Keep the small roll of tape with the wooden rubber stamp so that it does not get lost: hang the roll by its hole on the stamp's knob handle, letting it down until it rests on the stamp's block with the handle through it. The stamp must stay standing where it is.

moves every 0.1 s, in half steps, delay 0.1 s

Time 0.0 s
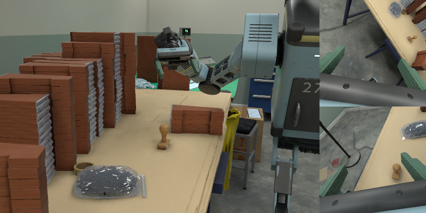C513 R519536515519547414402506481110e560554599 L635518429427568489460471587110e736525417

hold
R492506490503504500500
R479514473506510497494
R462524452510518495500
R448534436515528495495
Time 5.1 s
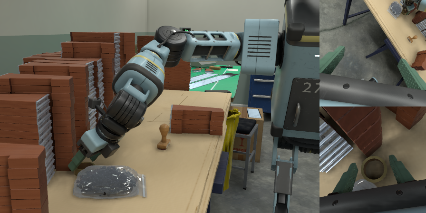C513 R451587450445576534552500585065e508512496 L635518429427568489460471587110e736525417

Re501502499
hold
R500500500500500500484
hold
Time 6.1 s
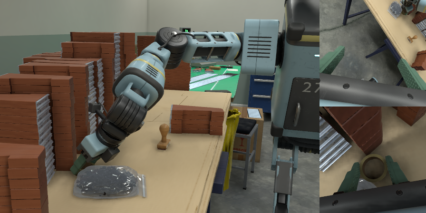C513 R451589450445576534552500585052e509513495 L635518429427568489460471587110e736525417

R501454501
R503430506
R509412511
R521408519e487464550
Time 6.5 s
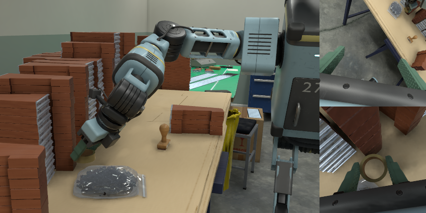C513 R452577451445576533552500586052e508508499 L635518429427568489460471587110e736525417

R532416530500498500500e484470562
R550444546
R566472561
R572492569
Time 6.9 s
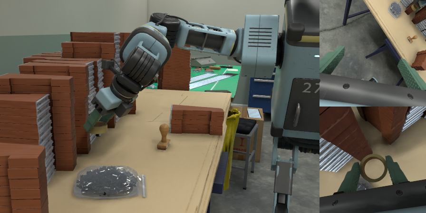C513 R461562459444577532550501586052e504501512 L635518429427568489460471587110e736525417

R574500567
R575502569500500500500
R577502570
R577504570501500499500
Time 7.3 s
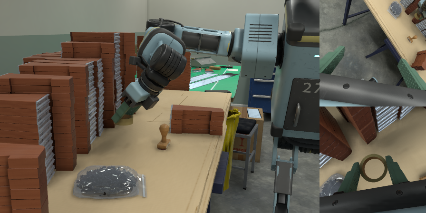C513 R477561474444576531550501587052e502504530 L635518429427568489460471587110e736525417

R571502565
R549502545
R524502522
R512504511
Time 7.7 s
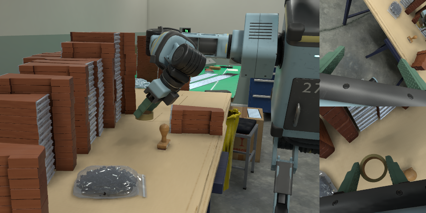C513 R490561485444577532550500587052e502511541 L635518429427568489460471587110e736525417

R510502509501500501500
R512500511
R510500512e502500507
R509502511e500502508
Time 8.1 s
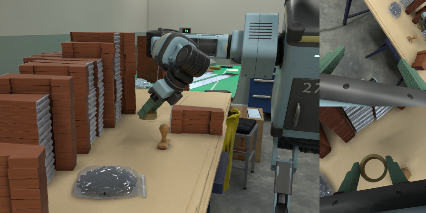C513 R492562487444576532550500587052e503513543 L635518429427568489460471587110e736525417

R510502509e502490507 Le503500500
R512502511e502500507
R512500511e502486510 Le501500499
R512502511e503476506
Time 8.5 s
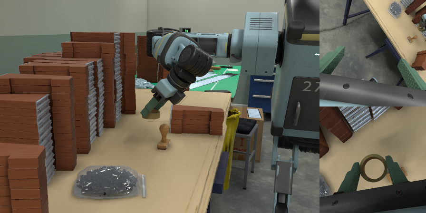C513 R495562489444576532549500587052e503512545 L635518429427568489460471587110e736525417

R512498511e503462503
R513500515e503458508
R522506523e506450508
R539512538e512428505
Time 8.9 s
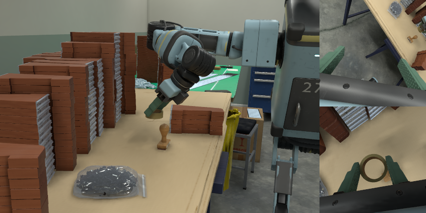C513 R497562492443576532549500587052e503506545 L635518429427568489460471587110e736525417

R546516542500500497500e516424501
R537514531e511448499
R519510518
R507504507500500500500
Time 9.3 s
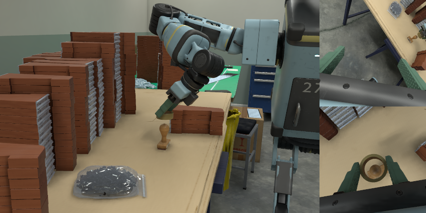C513 R506565499444576532549500587052e506492546 L635518429427568489460471587110e736525417

hold
R500500500
hold
R497508497
R494522492
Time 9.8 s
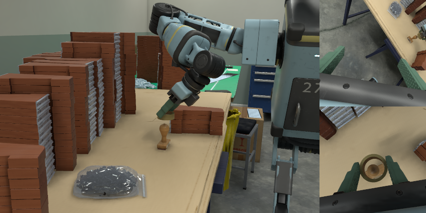C513 R506565500444576532549500587052e506491546 L635518429427568489460471587110e736525417

R494536489
R495544493
R500548497
R501550499500498500500
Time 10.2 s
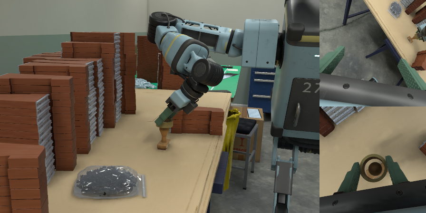C513 R505572498444576532549500587052e504500544 L635518429427568489460471587110e736525417

R500544500
R500534500
R501526499
R500520500
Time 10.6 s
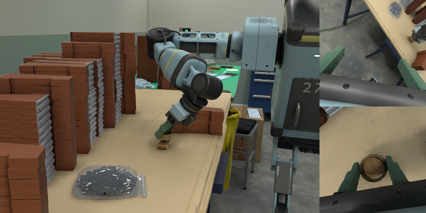C513 R505582498444576532549500587052e503514546 L635518429427568489460471587110e736525417

R500512500
hold
hold
hold
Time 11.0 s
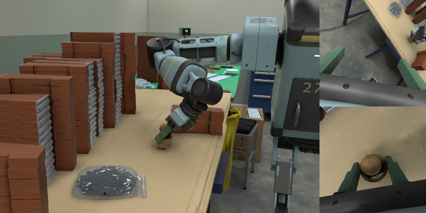C513 R505585498444576532549500587052e504521547 L635518429427568489460471587110e736525417

R500502500500500500516
hold
hold
hold
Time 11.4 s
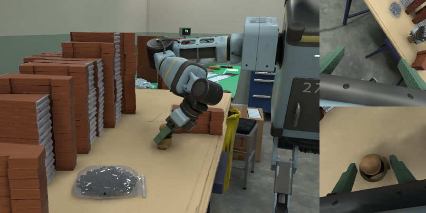C513 R505585498444576532549500587068e504521547 L635518429427568489460471587110e736525417

R500488500
R500470500
R501446499e498412485
R504422498e505396488
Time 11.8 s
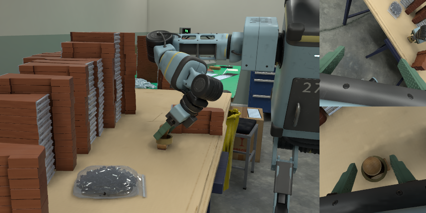C513 R505581498443576532549500587068e503515546 L635518429427568489460471587110e736525417

R503412500e515388495
R504416501e525386496
R503434500e528400496
R501454499e524432495
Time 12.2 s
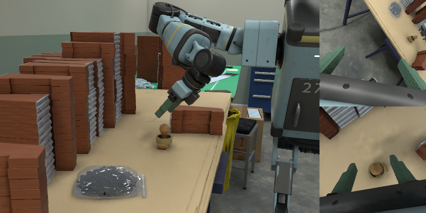C513 R506564498443576531549500587068e506491544 L635518429427568489460471587110e736525417

R500474500e513466501
R500490500
hold
hold
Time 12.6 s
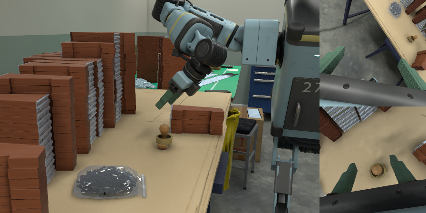C513 R506557498444576531549500587068e509481544 L635518429427568489460471587110e736525417

hold
hold
hold
hold
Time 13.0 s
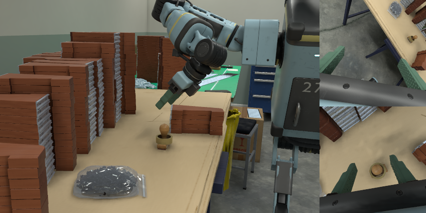C513 R506557498444576531549500587068e509482544 L635518429427568489460471587110e736525417

hold
hold
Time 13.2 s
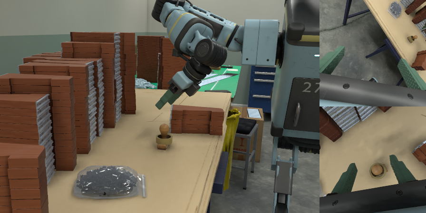C513 R506557498444576531549500587068e509482544 L635518429427568489460471587110e736525417

hold
hold
hold
hold
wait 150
done
